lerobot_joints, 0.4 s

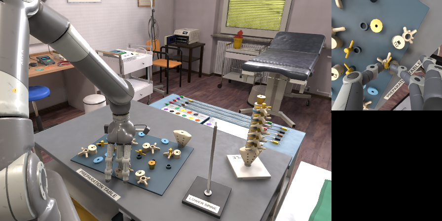R joints -75 36 -42 120 24 47 128, 405 279 834, -3 -4 -100, -65 -75 5, 17, tips 0 -22 176, 30 95 176, 0 18 178, -30 101 174. Torso joints 719. Base. Camera 111 -409 1405, 52 74 -43, 82 -57 1
{"j1.pos": -75.4, "j2.pos": 36.1, "j3.pos": -42.2, "j4.pos": 120.3, "j5.pos": 23.8, "j6.pos": 46.8, "j7.pos": 127.7, "grip.pos": 11, "thumb_x.pos": 0.0, "thumb_y.pos": -22.3, "thumb_z.pos": 175.5, "index_x.pos": 30.3, "index_y.pos": 95.4, "index_z.pos": 176.1, "middle_x.pos": 0.0, "middle_y.pos": 18.4, "middle_z.pos": 177.8, "ring_x.pos": -30.3, "ring_y.pos": 101.2, "ring_z.pos": 173.9, "t1.pos": 719.0, "forward.pos": 0.0, "left.pos": 0.0, "turn_left.pos": 0.0}

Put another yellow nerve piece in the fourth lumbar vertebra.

{"j1.pos": -77.3, "j2.pos": 34.3, "j3.pos": -44.1, "j4.pos": 119.6, "j5.pos": 20.7, "j6.pos": 49.6, "j7.pos": 128.9, "grip.pos": 16, "thumb_x.pos": 0.0, "thumb_y.pos": -25.0, "thumb_z.pos": 175.5, "index_x.pos": 30.3, "index_y.pos": 121.7, "index_z.pos": 159.3, "middle_x.pos": 0.0, "middle_y.pos": 22.9, "middle_z.pos": 177.8, "ring_x.pos": -30.3, "ring_y.pos": 123.6, "ring_z.pos": 157.8, "t1.pos": 719.0, "forward.pos": 0.1, "left.pos": 0.0, "turn_left.pos": 0.0}
